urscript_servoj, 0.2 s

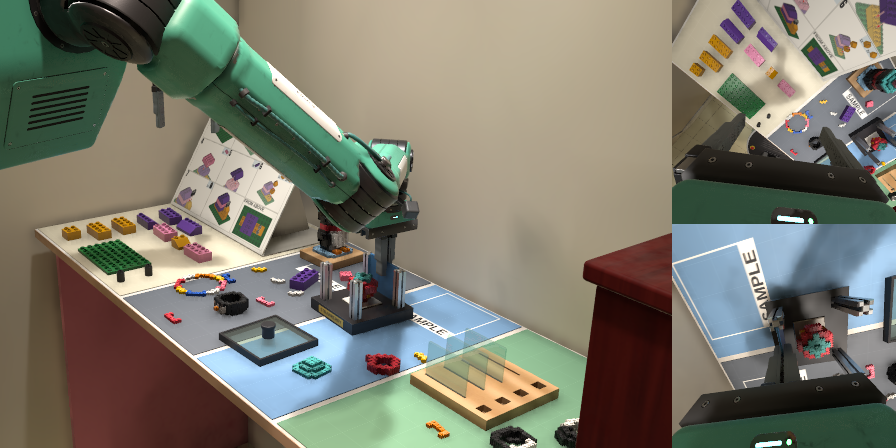R joints 45 18 -49 57 -137 83 -42, 694 -211 81, 0 0 -100, -93 37 0, 2. L joints 72 39 -79 86 76 -88 62, 660 241 290, 0 0 -100, 29 -96 0, 110. Torso joints 812. Base. Camera -616 -992 709, 78 53 -34, 57 -82 2
servoj([0.7911, 0.3103, -0.8523, 0.9865, -2.3930, 1.4512, -0.7404]) # right
rq_move(250) # right
servoj([1.2573, 0.6878, -1.3724, 1.4923, 1.3276, -1.5391, 1.0818]) # left
rq_move(0) # left
set_torso([0.812])
set_base([0.000, 0.000, 0.0000])

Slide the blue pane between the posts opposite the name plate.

servoj([0.7892, 0.3018, -0.8533, 0.9663, -2.4002, 1.4413, -0.7437]) # right
rq_move(254) # right
servoj([1.2578, 0.6871, -1.3723, 1.4911, 1.3280, -1.5396, 1.0814]) # left
set_base([0.000, 0.000, 0.0002])
